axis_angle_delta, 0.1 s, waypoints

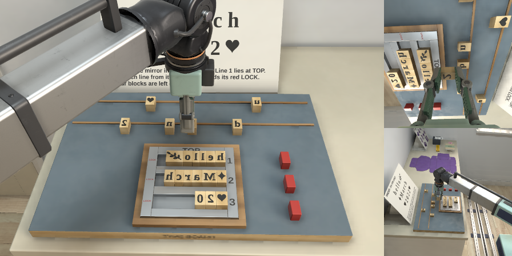R 520 600 98, 0 0 -100, -1 100 0, 27. Camera 551 103 584, -3 70 -72, 100 4 -1

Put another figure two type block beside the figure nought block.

position: -0.7 -8.0 0.0; rotation: -0.67 -0.35 0.66 0.5; gripper: 1.8
